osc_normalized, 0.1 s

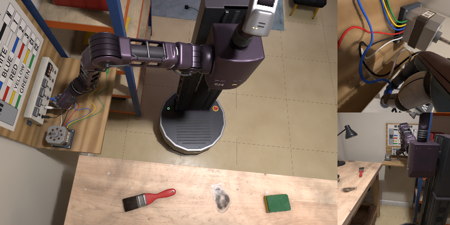R 148 -715 73, -27 -86 -43, 95 -16 -26, 2, tips 13 27 106, 14 45 106, 6 37 56, -9 35 50, -18 34 46. Base. Camera 522 -292 998, -32 6 -94, 2 100 6

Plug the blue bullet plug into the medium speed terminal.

[0.000, 0.000, 0.000, 0.000, 0.000, 0.000, 1.00, 0.000, 0.000, 0.000, 0.000, 0.000, 0.000, 0.000, 0.000, 0.000, 0.000, 0.000, 0.000, 0.000, 0.000, 0.000, 0.000, 0.000, 0.000]
